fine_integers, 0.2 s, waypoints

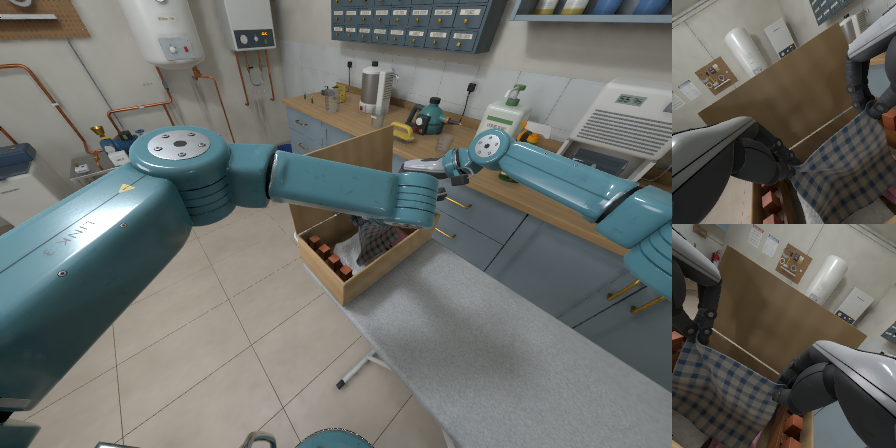R 638 -115 1047, -1 28 -96, 69 69 20, 0, tips 15 44 123, 21 54 125, 4 52 125. L 534 -10 1047, 28 -1 -96, -69 -69 -19, 0, tips 15 -46 124, 27 -48 125, 4 -48 125. Base. Head 6 43. Camera 139 8 1400, 73 7 -68, 10 -99 0
63765,-11453,104680,-11203,-27828,-3994,0,1509,4397,12274,2091,5441,12504,392,5172,12469,53356,-1041,104661,-27727,11826,-4054,0,1514,-4601,12373,2679,-4800,12498,426,-4801,12470,0,0,0,1007,7516

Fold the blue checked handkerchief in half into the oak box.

64639,-10624,103769,-11194,-27915,-4429,0,1759,5762,11656,2004,4269,12063,435,4690,12223,54212,-189,103682,-27424,11750,-4237,5,1694,-6357,11541,1980,-3619,12008,477,-4190,12152,4,0,0,1003,7517
